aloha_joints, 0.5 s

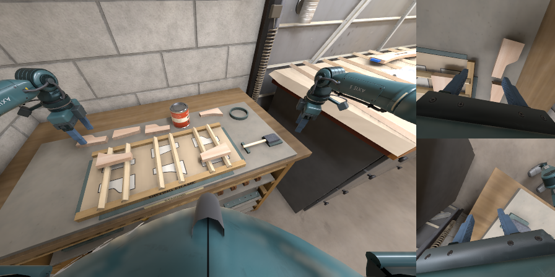R joints 92 46 -102 59 -83 82 -52, 575 -399 86, 1 0 -100, -90 45 -1, 53. L joints 80 65 -78 73 -94 92 114, 498 475 108, 0 -1 -100, 96 28 -1, 76. Torso joints 354. Base. Head 0 46. Camera 110 0 483, 69 0 -72, 0 -100 0
[1.400, 1.128, -1.359, 1.280, -1.643, 1.608, 1.997, 0.69, 1.610, 0.809, -1.782, 1.026, -1.455, 1.423, -0.904, 0.48, 0.354, 0.000, 0.000, 0.000, 0.000, 0.803]

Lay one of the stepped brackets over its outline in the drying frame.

[1.408, 0.962, -1.385, 0.809, -1.676, 1.538, 1.677, 0.69, 1.606, 0.809, -1.783, 1.025, -1.455, 1.418, -0.904, 0.48, 0.357, 0.000, 0.000, 0.000, 0.001, 0.801]
